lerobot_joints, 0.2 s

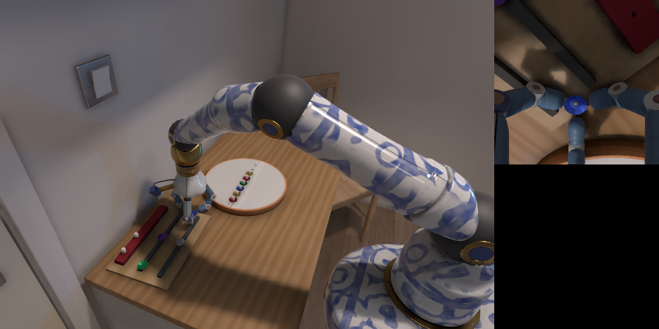R joints -13 59 -28 75 30 54 42, 626 -24 8, -1 1 -100, 46 -89 -1, 29, tips 0 -22 132, 19 11 133, -20 11 133. Torso joints 521. Base. Camera 204 462 626, 38 -72 -58, -88 -48 3
{"j1.pos": -13.5, "j2.pos": 58.9, "j3.pos": -27.7, "j4.pos": 74.7, "j5.pos": 30.2, "j6.pos": 54.0, "j7.pos": 42.1, "grip.pos": 20, "thumb_x.pos": 0.0, "thumb_y.pos": -22.1, "thumb_z.pos": 131.9, "index_x.pos": 19.2, "index_y.pos": 11.4, "index_z.pos": 132.7, "middle_x.pos": -19.6, "middle_y.pos": 11.1, "middle_z.pos": 132.9, "t1.pos": 520.6, "forward.pos": 0.0, "left.pos": 0.0, "turn_left.pos": 0.0}

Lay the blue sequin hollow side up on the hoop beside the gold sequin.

{"j1.pos": -13.7, "j2.pos": 59.2, "j3.pos": -27.8, "j4.pos": 74.9, "j5.pos": 30.1, "j6.pos": 53.4, "j7.pos": 42.3, "grip.pos": 13, "thumb_x.pos": 0.0, "thumb_y.pos": -17.7, "thumb_z.pos": 133.0, "index_x.pos": 15.8, "index_y.pos": 8.9, "index_z.pos": 132.7, "middle_x.pos": -15.1, "middle_y.pos": 8.6, "middle_z.pos": 132.9, "t1.pos": 520.3, "forward.pos": 0.0, "left.pos": 0.2, "turn_left.pos": 0.0}
